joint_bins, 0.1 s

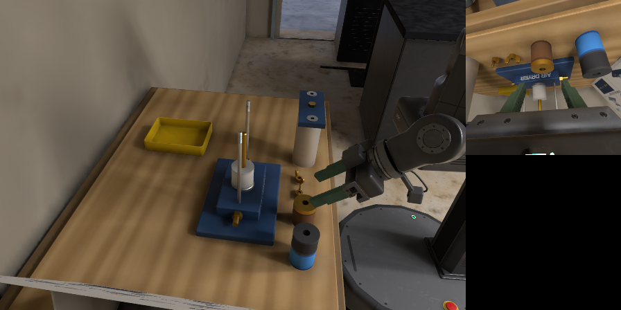R joints -60 46 105 -79 45 140, 463 358 915, 71 -16 -68, 22 98 0, 64. Torso joints 464. Base. Camera 592 883 1408, 6 -78 -62, -100 -8 0

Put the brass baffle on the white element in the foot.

131 133 127 121 126 134 148 128 128 128 128
